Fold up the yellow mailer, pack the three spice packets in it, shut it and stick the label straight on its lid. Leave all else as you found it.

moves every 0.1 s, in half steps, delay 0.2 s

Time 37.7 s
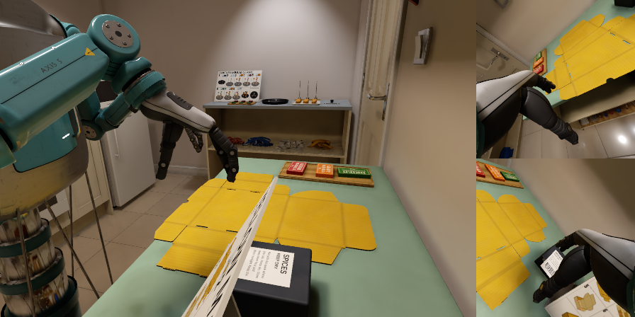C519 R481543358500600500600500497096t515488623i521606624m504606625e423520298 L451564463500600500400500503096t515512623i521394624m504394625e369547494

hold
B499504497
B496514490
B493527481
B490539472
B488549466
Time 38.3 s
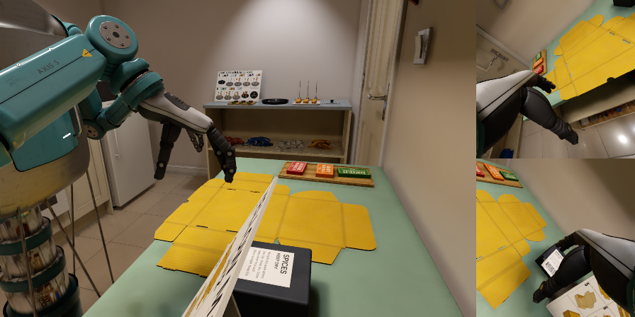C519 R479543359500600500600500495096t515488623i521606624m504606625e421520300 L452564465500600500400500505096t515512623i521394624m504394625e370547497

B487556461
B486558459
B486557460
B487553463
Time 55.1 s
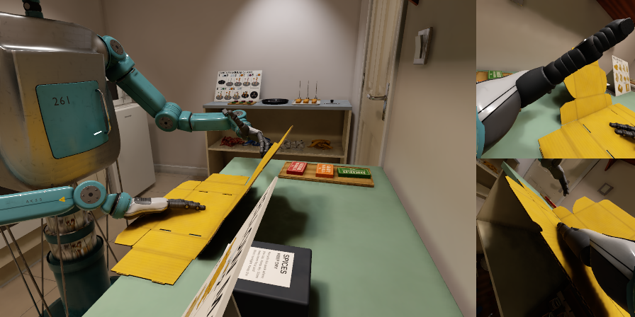C519 R450606412536593511588463528030t555604575i527643597m504654602e352558360 L505570466468550420413517546088t622497532i521394623m504396625e430548525

R490488494i500493507 L463490510524522470500t461516566i500511502m500512500
R486474493 L450486515533528462500t433507570i500507500m500512500
R478470495496496511500m499486511 L446484514534528460500t412490550i500505500m500505500
R462476494496490509500i500504496m499489508 L445480512534530458500t432486524m500503500e481488551
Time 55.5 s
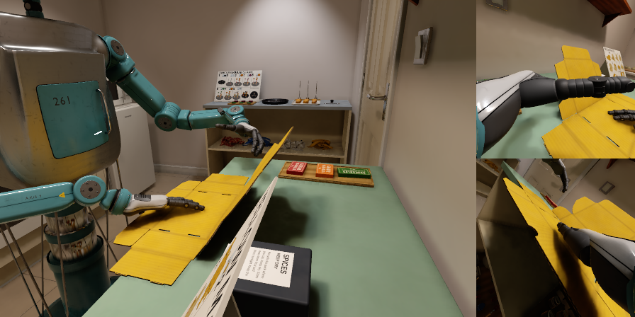C519 R450603411533594510590466528025t555604575i527638602m505648608e353557358 L500569468468563429420523556093t596514588i521406625m504406625e428548528

R443488494496486509500i500506494m500494504 L447478510534532458500t463488506
R431494495496484509500i500505494m500499501 L448480497534534460500
R427496496498484509500i500503497m500501499 L454484479533534464500t497495500
R431496493497484507500m501503497 L465492454526536472500i500502500m500501500
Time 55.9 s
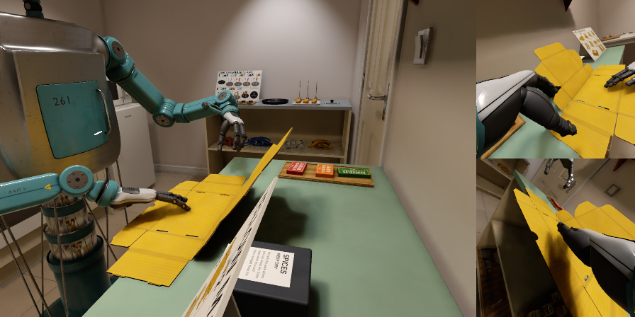C519 R440599410527596510589472536021t555603575i527642599m504638616e351553351 L489566471479587455444527578076t517501624i521410625m504410625e423546539

R431496493497484507500m501505496 L477502431522536479500t500496500i500501500
R433494494497484507500m500508493 L485508405521538483500t500498500
R433494494498482509500m500509492 L487512386521540483500
R435496494495482507500m500508492 L487514376521542483500
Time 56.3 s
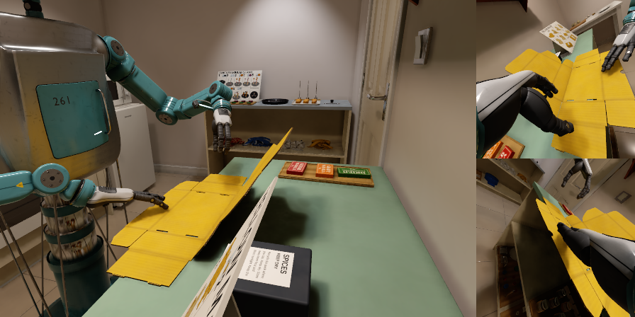C519 R425598409521597511585477547025t555603575i527644597m505642612e344547342 L482565461489597477471519594070t515496624i521411625m504411625e427544538

R438498495495484507500m500506495 L487516376521542485500
R454510494496488509500m500504497 L488524390518536488500
R472522492496490509500 L487540407512526489500
R486534491494492510500m500501499 L488564429507516492500
